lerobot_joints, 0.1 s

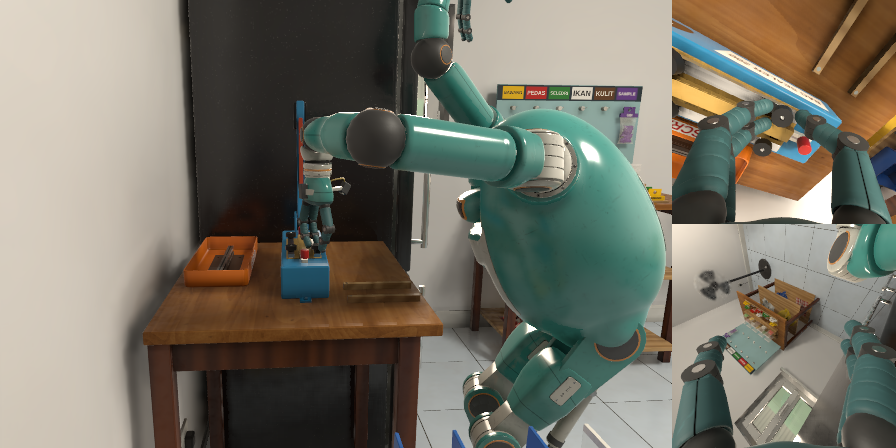R joints 160 -4 41 79 2 115 26, 119 -243 624, -49 -50 -71, 70 26 -66, 126, tips 0 -75 146, 12 74 147, -12 74 147. L joints 112 62 -76 104 -82 88 -163, 497 137 98, 0 1 -100, -63 78 1, 24, tips 0 21 145, 12 -20 146, -12 -22 146. Torso joints 393. Base. Camera 307 1211 381, 13 -97 -21, -99 -14 1
{"right_j1.pos": 160.0, "right_j2.pos": -4.1, "right_j3.pos": 41.4, "right_j4.pos": 78.9, "right_j5.pos": 2.3, "right_j6.pos": 115.0, "right_j7.pos": 25.6, "right_grip.pos": 100, "right_thumb_x.pos": 0.0, "right_thumb_y.pos": -74.9, "right_thumb_z.pos": 145.6, "right_index_x.pos": 11.5, "right_index_y.pos": 73.6, "right_index_z.pos": 146.7, "right_middle_x.pos": -11.5, "right_middle_y.pos": 73.6, "right_middle_z.pos": 146.7, "left_j1.pos": 112.4, "left_j2.pos": 61.6, "left_j3.pos": -76.3, "left_j4.pos": 104.5, "left_j5.pos": -82.3, "left_j6.pos": 88.2, "left_j7.pos": -163.4, "left_grip.pos": 19, "left_thumb_x.pos": 0.0, "left_thumb_y.pos": 20.9, "left_thumb_z.pos": 145.5, "left_index_x.pos": 11.5, "left_index_y.pos": -19.9, "left_index_z.pos": 145.9, "left_middle_x.pos": -11.5, "left_middle_y.pos": -21.5, "left_middle_z.pos": 146.1, "t1.pos": 392.6, "forward.pos": 0.0, "left.pos": 0.0, "turn_left.pos": 0.0}

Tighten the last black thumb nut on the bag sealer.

{"right_j1.pos": 160.0, "right_j2.pos": -4.0, "right_j3.pos": 41.4, "right_j4.pos": 78.8, "right_j5.pos": 2.3, "right_j6.pos": 115.0, "right_j7.pos": 25.6, "right_grip.pos": 100, "right_thumb_x.pos": 0.0, "right_thumb_y.pos": -74.9, "right_thumb_z.pos": 145.6, "right_index_x.pos": 11.5, "right_index_y.pos": 73.6, "right_index_z.pos": 146.7, "right_middle_x.pos": -11.5, "right_middle_y.pos": 73.6, "right_middle_z.pos": 146.8, "left_j1.pos": 114.1, "left_j2.pos": 61.7, "left_j3.pos": -78.2, "left_j4.pos": 104.0, "left_j5.pos": -81.2, "left_j6.pos": 87.2, "left_j7.pos": -140.3, "left_grip.pos": 21, "left_thumb_x.pos": 0.0, "left_thumb_y.pos": 22.5, "left_thumb_z.pos": 145.4, "left_index_x.pos": 11.5, "left_index_y.pos": -20.6, "left_index_z.pos": 145.9, "left_middle_x.pos": -11.5, "left_middle_y.pos": -21.5, "left_middle_z.pos": 147.1, "t1.pos": 392.3, "forward.pos": 0.0, "left.pos": 0.1, "turn_left.pos": 0.0}
